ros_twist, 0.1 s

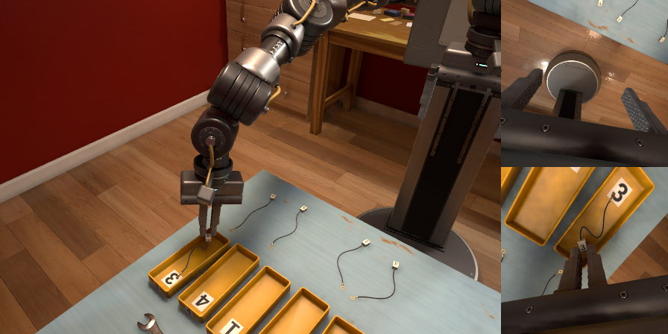R 739 -357 57, 20 -2 -98, 66 -73 15, 9. L 457 -8 268, 0 0 -100, 0 -100 0, 110. Camera 1110 -19 586, -67 -43 -61, -54 84 -1

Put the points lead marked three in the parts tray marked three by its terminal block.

right_twist: {linear: {x: 0.002, y: 0.006, z: -0.066}, angular: {x: 0.00, y: 0.00, z: 0.00}}
right_gripper: {position: 0.000}
left_twist: {linear: {x: 0.000, y: 0.000, z: 0.000}, angular: {x: 0.00, y: 0.00, z: 0.00}}
left_gripper: {position: 0.110}
